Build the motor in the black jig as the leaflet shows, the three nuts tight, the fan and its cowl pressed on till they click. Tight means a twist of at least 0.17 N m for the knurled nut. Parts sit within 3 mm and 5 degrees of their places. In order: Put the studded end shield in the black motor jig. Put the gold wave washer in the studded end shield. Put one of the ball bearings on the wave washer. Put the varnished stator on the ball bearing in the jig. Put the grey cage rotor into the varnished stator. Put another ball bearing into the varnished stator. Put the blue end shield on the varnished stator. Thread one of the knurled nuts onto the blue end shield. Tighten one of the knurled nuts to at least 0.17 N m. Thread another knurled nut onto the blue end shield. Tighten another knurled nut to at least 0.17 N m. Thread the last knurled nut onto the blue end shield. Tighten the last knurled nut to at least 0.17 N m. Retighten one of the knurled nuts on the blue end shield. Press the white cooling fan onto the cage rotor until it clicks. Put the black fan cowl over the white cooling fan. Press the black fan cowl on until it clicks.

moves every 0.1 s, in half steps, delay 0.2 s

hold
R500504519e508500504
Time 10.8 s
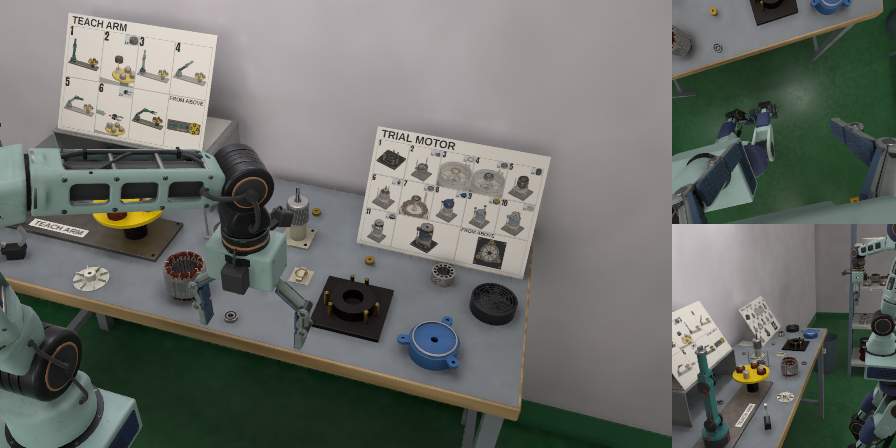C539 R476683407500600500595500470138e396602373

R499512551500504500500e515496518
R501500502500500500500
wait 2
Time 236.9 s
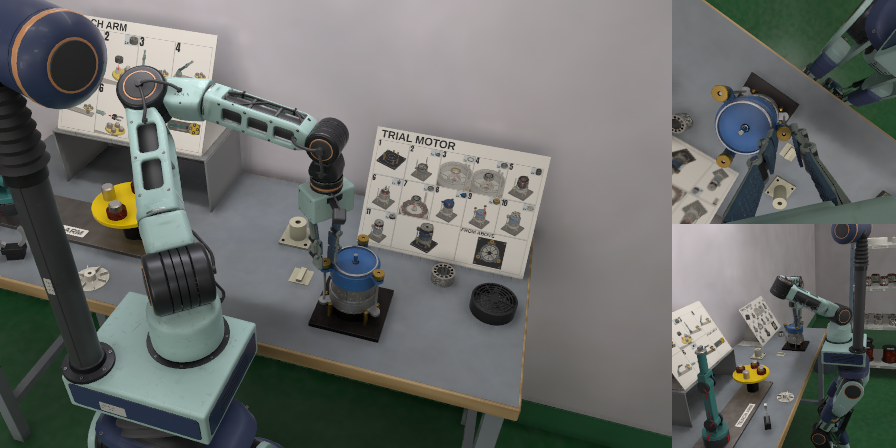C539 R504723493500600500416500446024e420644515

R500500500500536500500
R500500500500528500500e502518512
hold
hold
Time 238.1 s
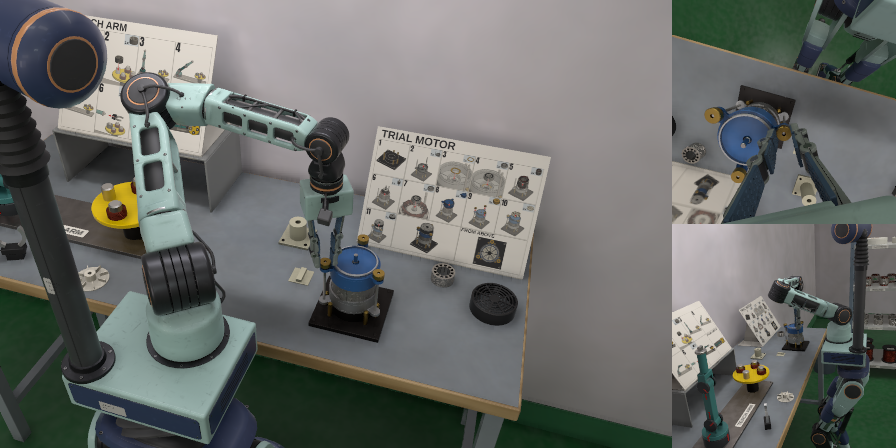C539 R504723493500600500403500477024e420649518

hold
hold
R500500500500492500500
R500500500500454500500e498480488
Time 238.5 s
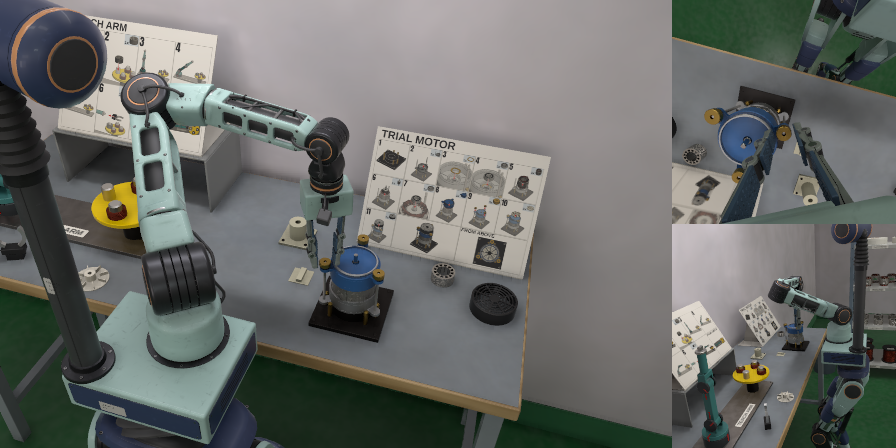C539 R504723493500600500402500478034e420649518

R500500500500412500500
R499500498500392500500e496442465
R499500498500388500500
R500500500499388498500e500442458
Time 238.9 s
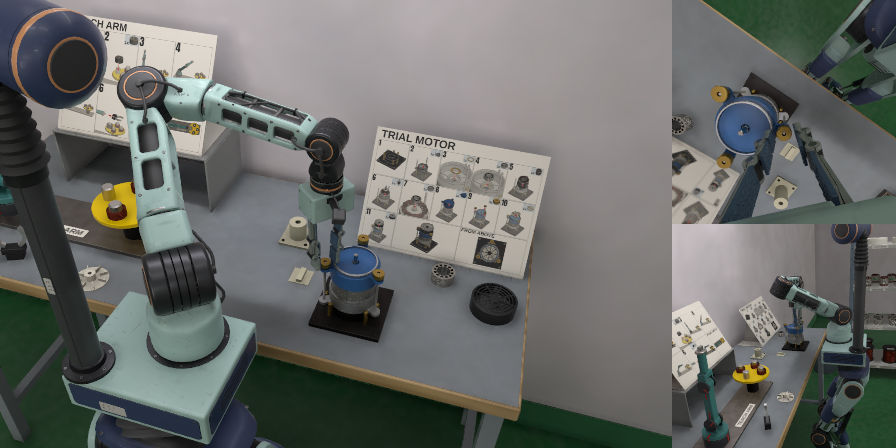C539 R504723493500600500428500431034e420641513

R500498500499386498500
R500500500498390501500
R500500500498390501500e511442447
R500500500499390498500
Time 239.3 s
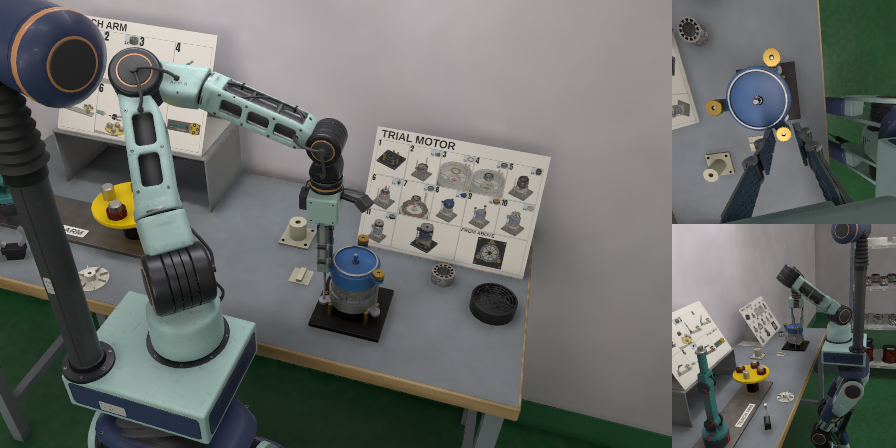C539 R504723493500600500504500400034e421627503

R500500500499388498500e516446439
R500500500500388500500
R500498500500398500500
R500482500500436500500e506472457
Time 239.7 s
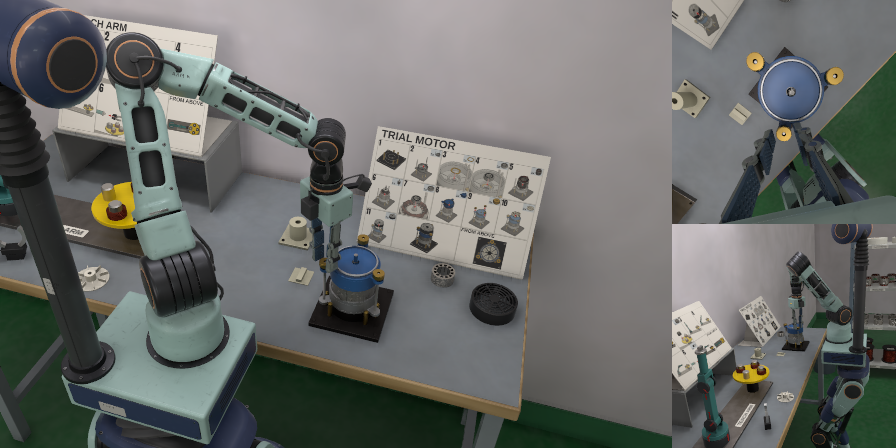C539 R504723493500600500582501443034e425615489

R495468504e485494482
R478462516497496499500
R459466529
R435478544500500500500
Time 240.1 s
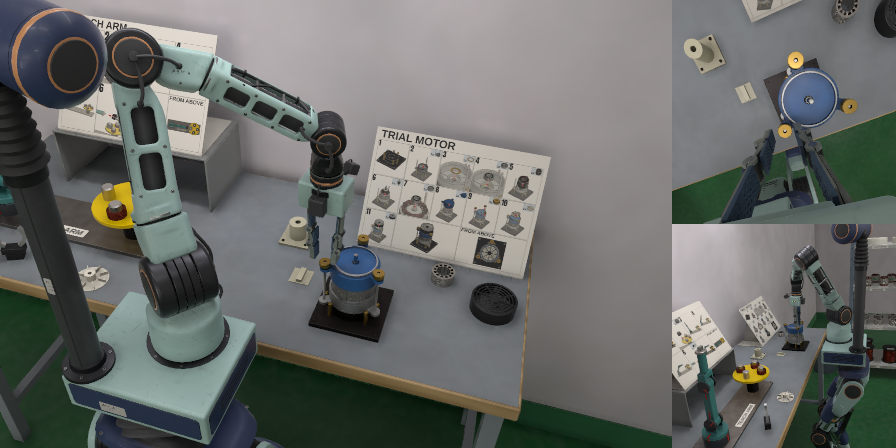C539 R502717495500600500592500461034e423612482

R416492556501498502500
R406504557e420528490
R405512555501498502503e421532488
R404518551e427530481
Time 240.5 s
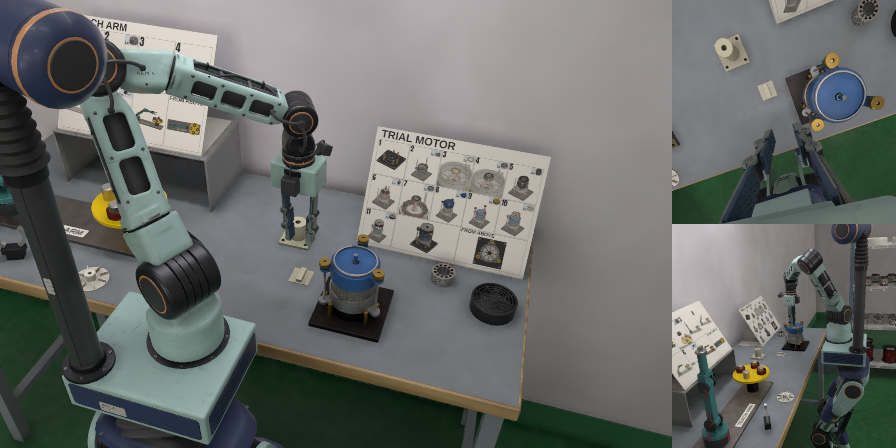C539 R486714505501600500593499462034e406616480

R402520548501498502500e434528475
R399522544501498502500e436530470
R400522540501498502500e439530466
R398522534e442530463
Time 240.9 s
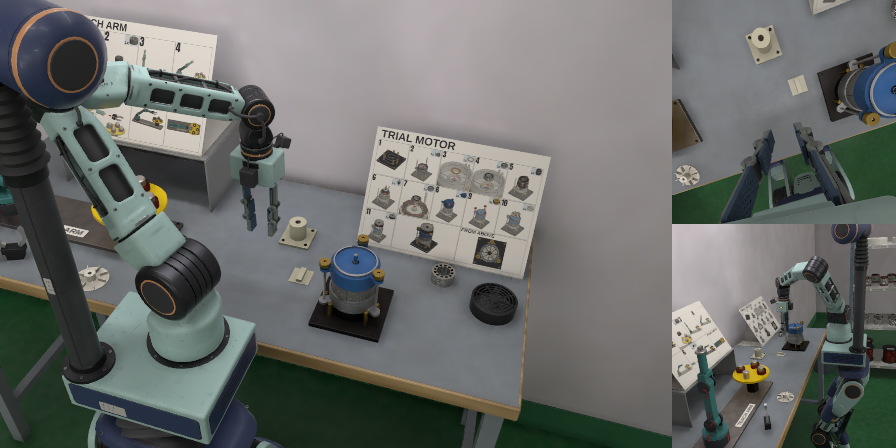C539 R464718515501600499593499464037e390624475

R396522531501498502500e447530459
R397522526e450530456
R394522523501496504503e453530453
R394520519
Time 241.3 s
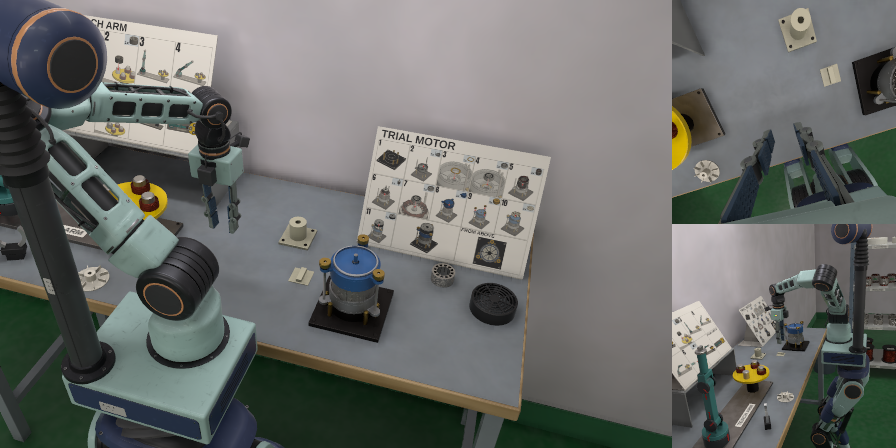C539 R442723522501600499594499465037e378631466

R399520515501498502500
R439512507e496490465
R479504501e529456481
Re547440490
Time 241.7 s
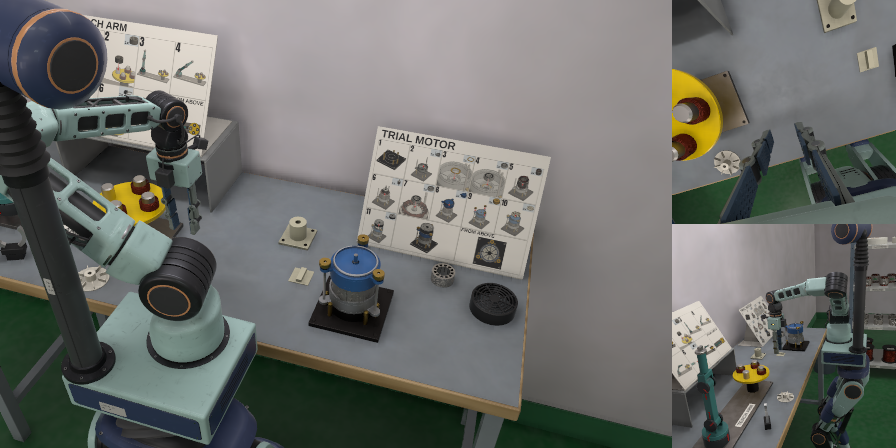C539 R422727524501600499594499467040e371635456

Re552442492
R500500500e552448492
Re553452494
R494502500e546460492
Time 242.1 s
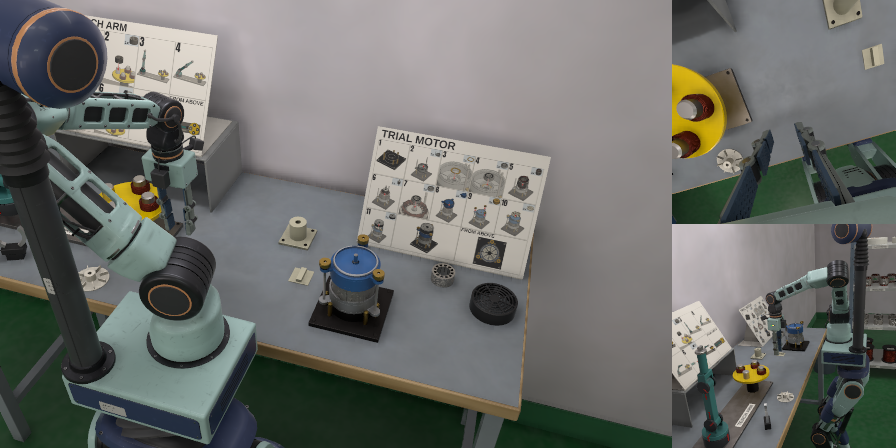C539 R422727524500600500594500467040e382623454

R455508503
R412516504502498499500
R391522498500496500500
R390522497
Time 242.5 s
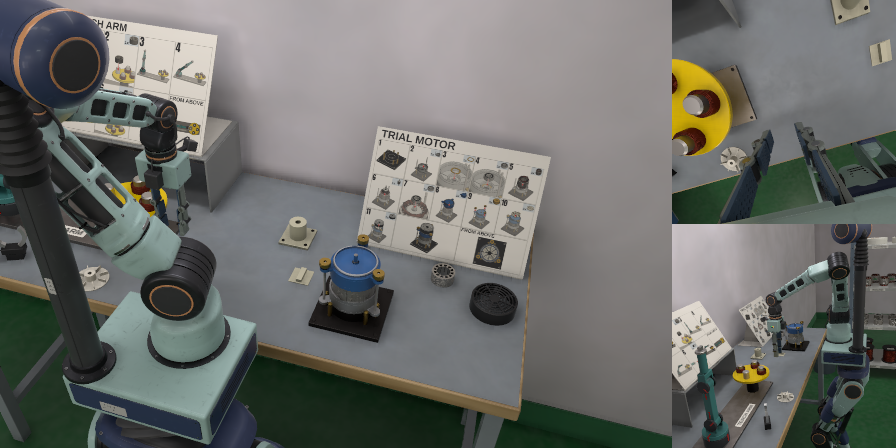C539 R412729525500600500594500467040e385620451

R393522491501498502500
R393526487501498502500e498498482
R395530484501496502500e516484497
R398534483e511490500
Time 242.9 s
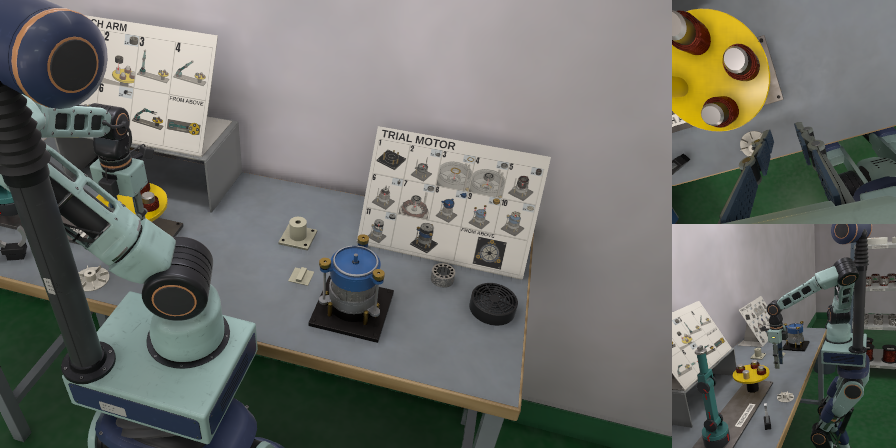C539 R386735522501600500595499469040e380624445

R409542482501498502500e500502506
R424550483501498502500e486516507
R452552490501498502500
R477548495
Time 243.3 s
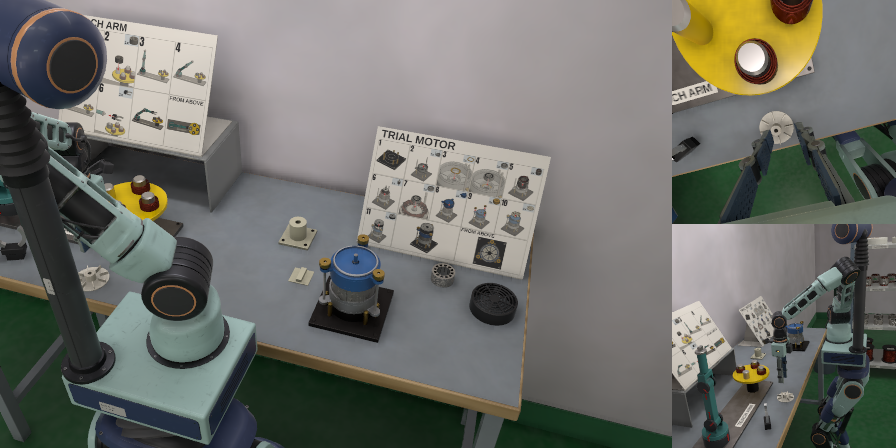C539 R368745518501600500596499471040e379625446

R495530498
R502514499
hold
hold
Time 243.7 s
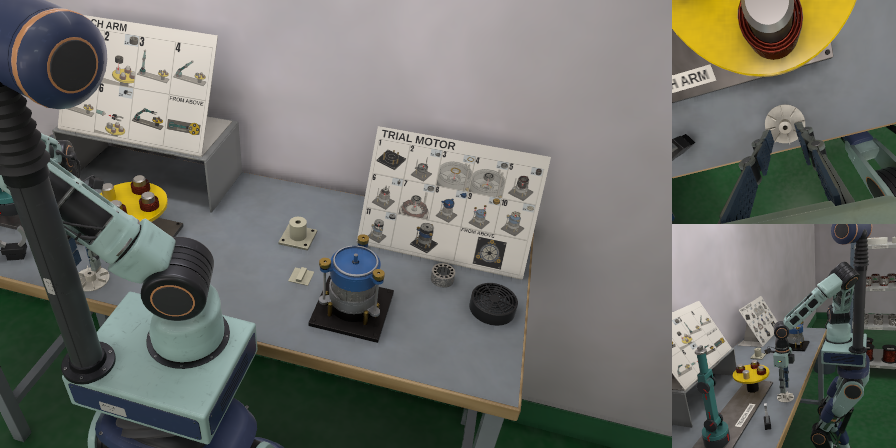C539 R366751517500600500596500471040e376628448

hold
hold
hold
R502512499
R502524499
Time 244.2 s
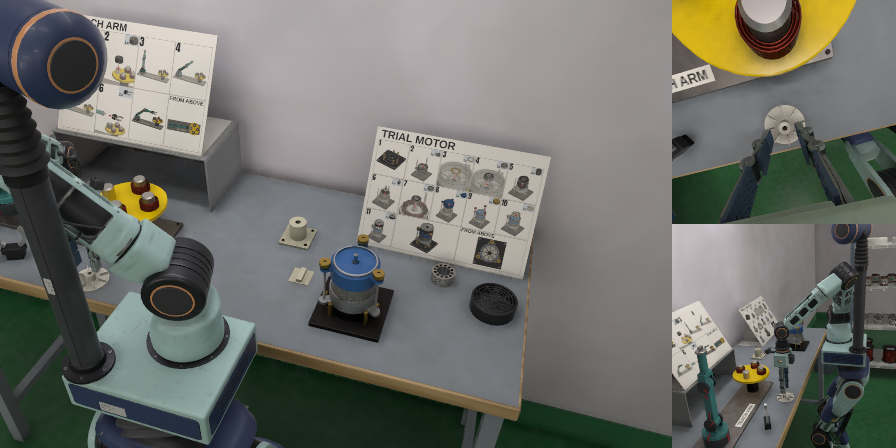C539 R366751517500600500596500471040e376628448

R502528499
R500524500
R500518500
R500514500
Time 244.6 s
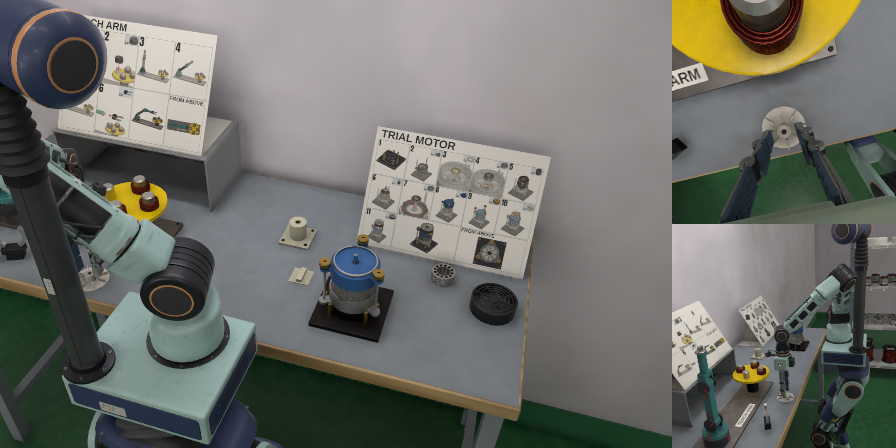C539 R367756517500600500596500471040e375630450

R500508500
R500504500
R500502500
hold
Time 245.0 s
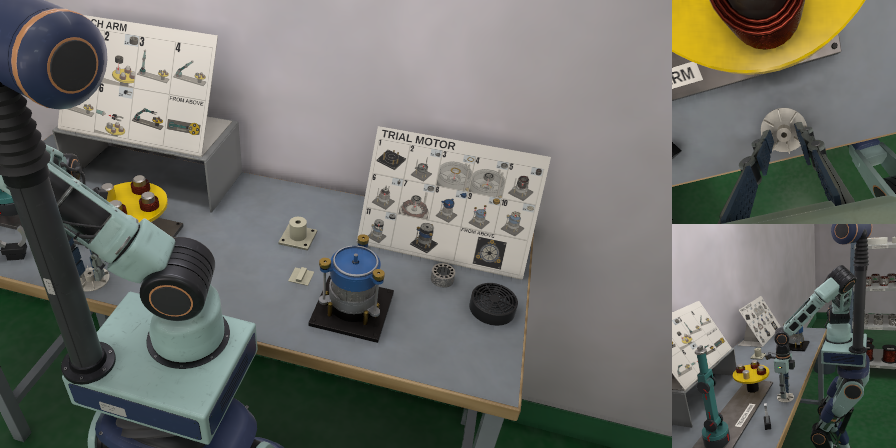C539 R367758517500600500596500471040e374631451

R500500500500500500490
R500500500500500500490
R500500500500500500490
R500500500500500500480
hold
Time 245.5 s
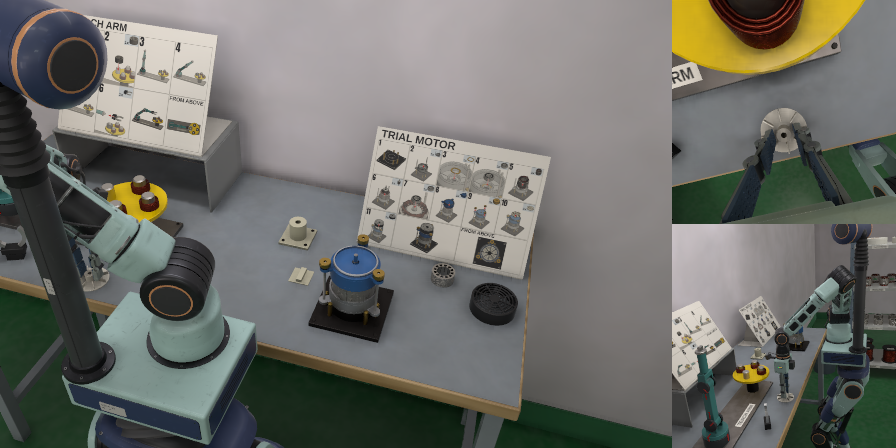C539 R367758517500600500596500471030e374631451

hold
hold
hold
hold
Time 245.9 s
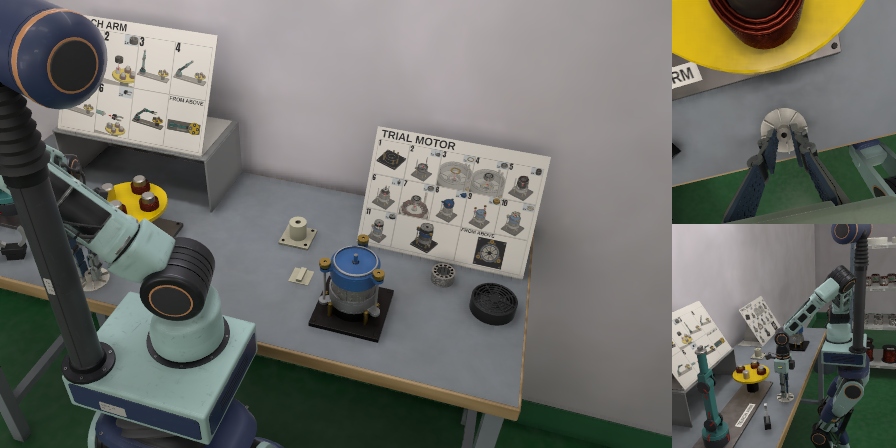C539 R367758517500600500596500471023e374631451

hold
Re507492508
R500502500e527474529
Re543464544
Re551464548
Re549470548
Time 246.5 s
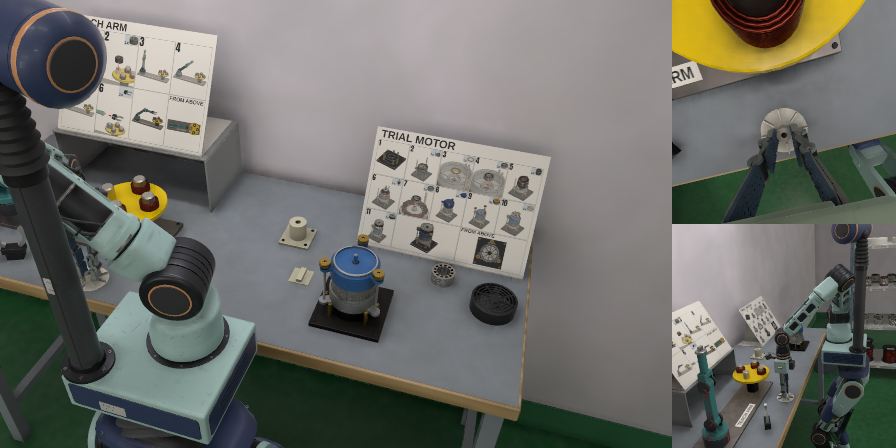C539 R367758517500600500596500471023e379626456

Re547474547
Re544480546
Re543484542
R500502500e543488542
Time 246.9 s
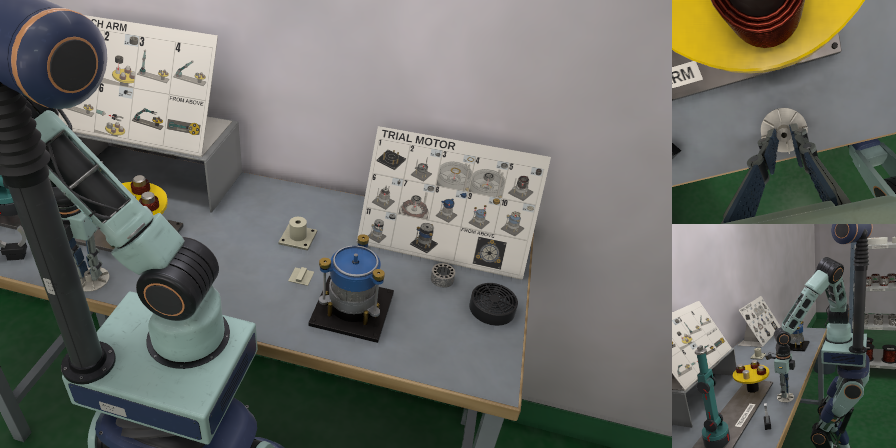C539 R367758517500600500596500471023e389621465

Re540490541
Re539492539
R504488499e540486524
R511466500e539478501
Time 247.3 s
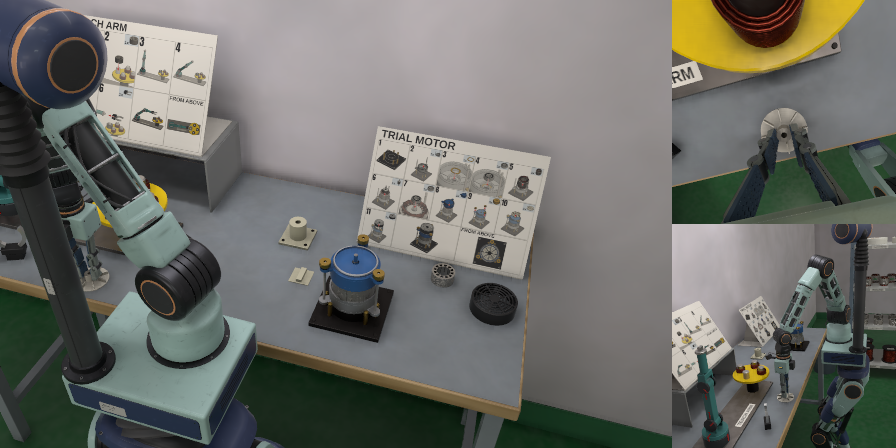C539 R367758517500600501596500471023e397618473

R532446501
R561440499
R584444502
R596450500
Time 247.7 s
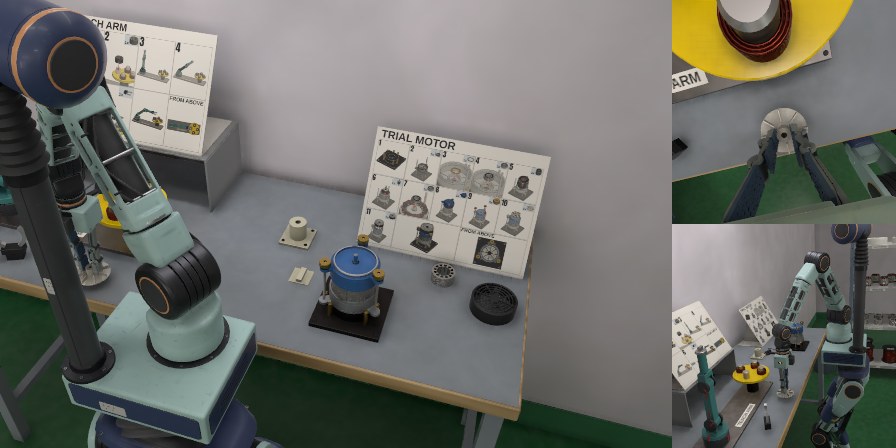C539 R372750518500600501596500471023e408611471

R600458500
R604464499
R605468497
R607468496
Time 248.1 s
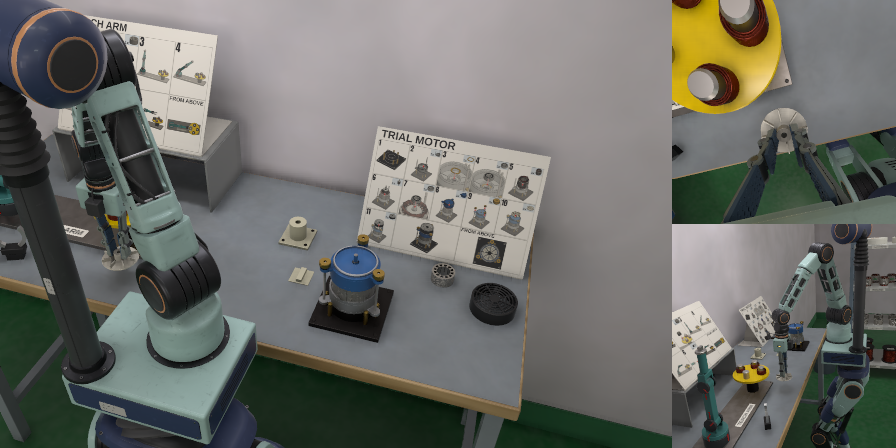C539 R392739518499600501596501471023e423604464

R604470495
R606470494
R605470492
R605468490
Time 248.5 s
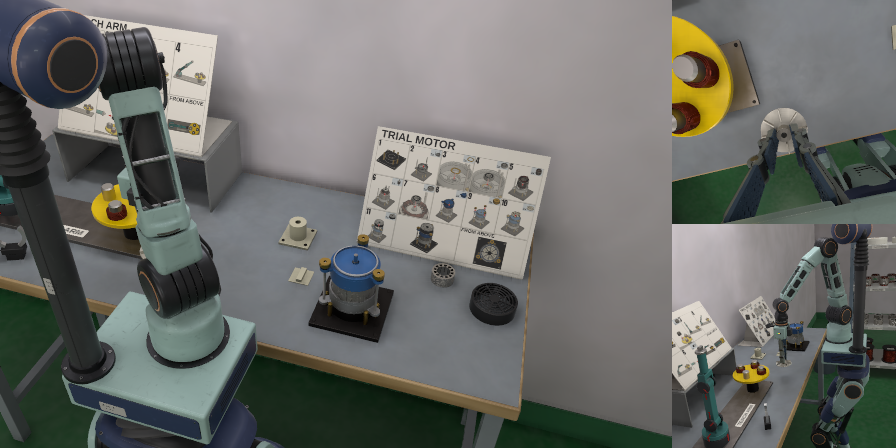C539 R418732517499600501596501471023e435600456

R606468488
R603470486
R603470486
R605468486
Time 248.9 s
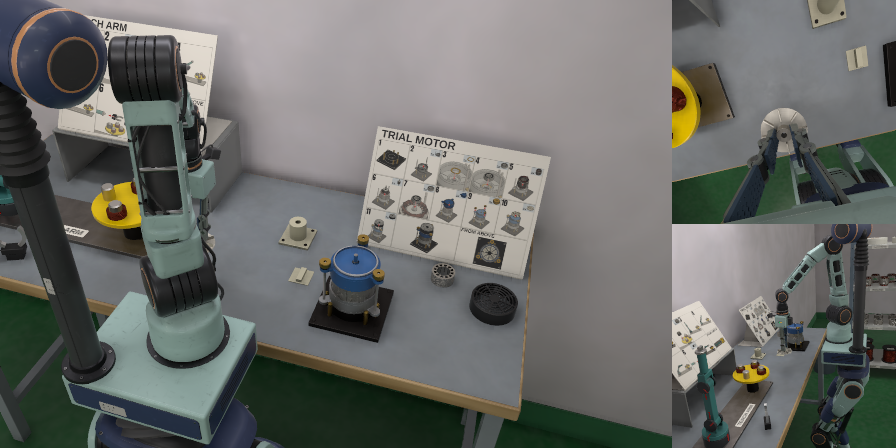C539 R438726515499600501596501471023e443599446

R605468486
R605470484
R603470480
R603468480
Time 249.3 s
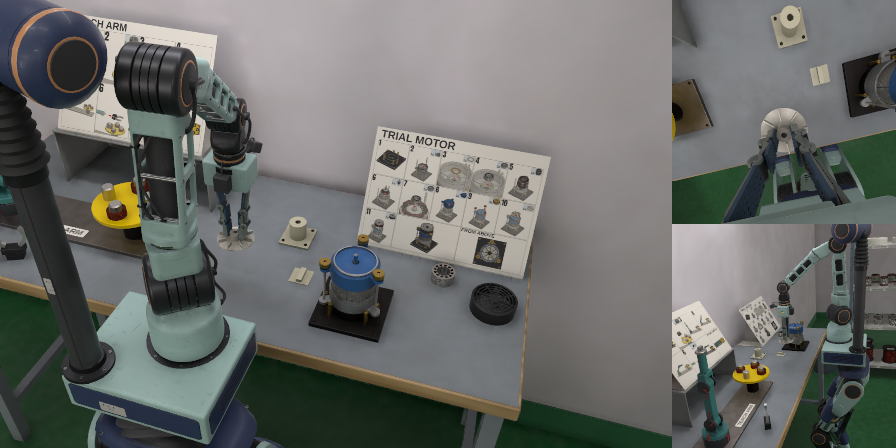C539 R461719512499600501596501471023e447599440

R603468478
R605470478
R604470476
R605472473
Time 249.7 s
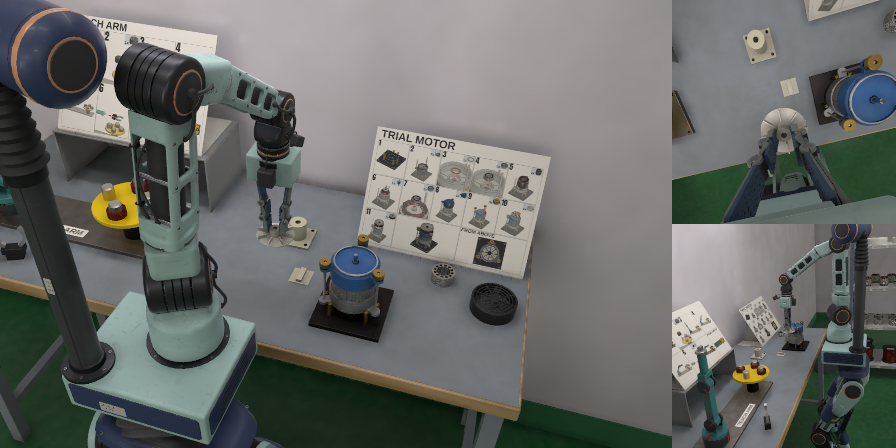C539 R483712507499600501596501471023e448599439

R603476472
R604482471
R594496473
R577512477e507510572
